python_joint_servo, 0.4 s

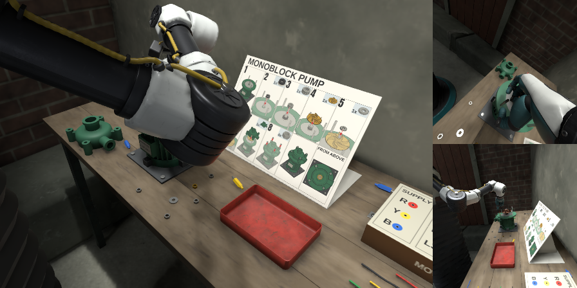R joints 4 56 105 86 -76 -32, 403 -359 222, -13 11 -99, 67 74 0, 21, tips 16 22 107, 17 72 108, 6 43 74, -10 40 66, -21 39 59. Torso joints 443. Base. Camera -301 -446 592, 82 -7 -57, -10 -100 -1
arm.servo_j([0.070, 0.975, 1.838, 1.493, -1.332, -0.559])
arm.gripper.move(0.021)
arm.move_thumb(0.016, 0.022, 0.107)
arm.move_index(0.017, 0.072, 0.108)
arm.move_middle(0.006, 0.043, 0.074)
arm.move_ring(-0.010, 0.040, 0.066)
arm.move_little(-0.021, 0.039, 0.059)
torso.move(0.443)
base.move(0.000, 0.000, 0.000)

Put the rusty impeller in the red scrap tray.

arm.servo_j([0.338, 0.678, 1.648, 1.060, -1.409, -0.287])
arm.move_thumb(0.017, 0.021, 0.107)
arm.move_middle(0.006, 0.043, 0.073)
arm.move_ring(-0.010, 0.040, 0.065)
